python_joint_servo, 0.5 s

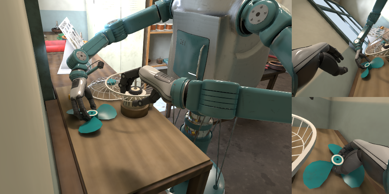R joints 74 20 -86 60 115 -41 -23, 555 -3 36, -31 36 -88, 66 75 7, 37, tips 15 19 125, 21 72 126, 4 70 125. L joints 24 63 -22 109 -48 36 111, 490 213 206, 35 -60 -72, -36 62 -70, 28, tips 15 -25 125, 21 -68 125, 4 -69 125. Torso joints 279. Base. Camera 684 630 440, -44 -77 -46, -89 46 6
right.servo_j([1.286, 0.348, -1.495, 1.051, 2.000, -0.718, -0.400])
right.gripper.move(0.037)
right.move_thumb(0.015, 0.019, 0.125)
right.move_index(0.021, 0.072, 0.126)
right.move_middle(0.004, 0.070, 0.125)
left.servo_j([0.419, 1.104, -0.376, 1.904, -0.831, 0.624, 1.931])
left.gripper.move(0.028)
left.move_thumb(0.015, -0.025, 0.125)
left.move_index(0.021, -0.068, 0.125)
left.move_middle(0.004, -0.069, 0.125)
torso.move(0.279)
base.move(0.000, 0.000, 0.000)

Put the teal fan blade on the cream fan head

right.servo_j([1.321, 0.373, -1.500, 1.108, 1.981, -0.726, -0.339])
right.gripper.move(0.022)
right.move_thumb(0.017, 0.036, 0.122)
right.move_index(0.020, 0.060, 0.123)
right.move_middle(0.004, 0.066, 0.124)
left.move_middle(0.004, -0.068, 0.125)
